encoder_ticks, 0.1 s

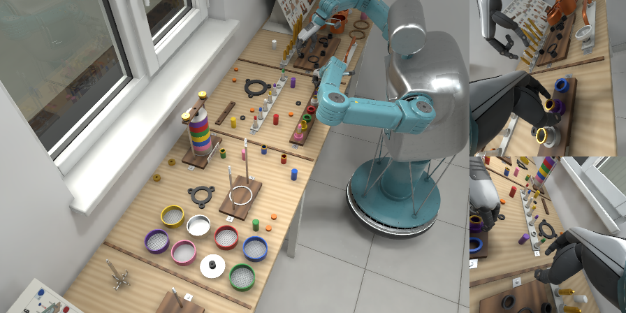R joints 117 68 -78 121 87 -71 25, 537 -242 128, -1 0 -100, 87 50 0, 24, tips 15 20 124, 16 74 126, 6 43 74. L joints 122 16 -98 116 71 -54 49, 460 -77 50, 1 0 -100, -50 87 0, 24, tips 15 -20 124, 16 -74 125, 7 -44 72. Torso joints 108. Base. Camera 541 1281 1177, 15 -63 -76, -98 -17 -5
3376,2821,1163,3420,3039,1239,2336,24,15,20,124,16,74,126,6,43,74,3442,2233,933,3369,2858,1437,2609,24,15,-20,124,16,-74,125,7,-44,72,108,0,0,2048

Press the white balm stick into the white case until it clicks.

3375,2805,1161,3417,3027,1238,2356,25,15,20,124,15,74,126,6,43,74,3441,2233,933,3369,2858,1438,2609,24,15,-20,124,16,-74,125,7,-44,73,108,0,0,2048
